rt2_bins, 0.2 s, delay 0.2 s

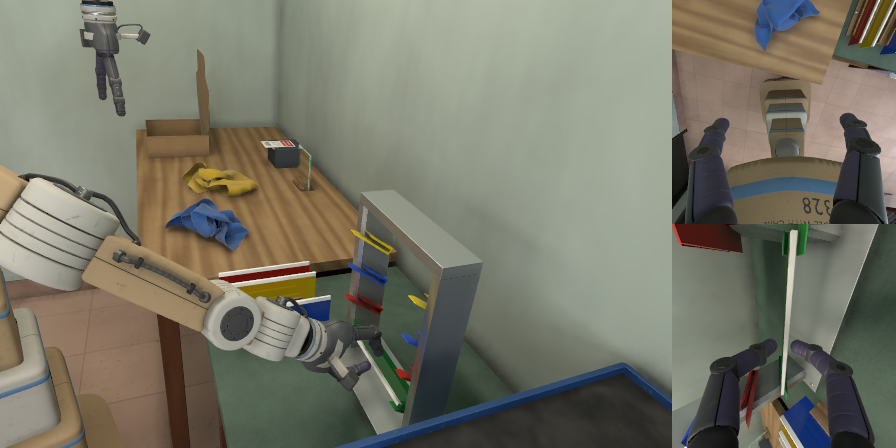R 568 -610 42, 81 -4 -59, -58 15 -80, 15, tips 0 -16 146, 0 15 146. L 347 0 354, 0 0 -100, 0 -100 0, 126, tips 0 75 146, 0 -74 147. Base. Camera 142 -1013 574, 56 70 -44, 80 -60 8

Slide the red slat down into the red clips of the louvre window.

0 113 137 140 132 129 123 225 128 128 128 128 128 128 128 128 128 128 128 128 0 128 128 128 128 128 128 128 128 128
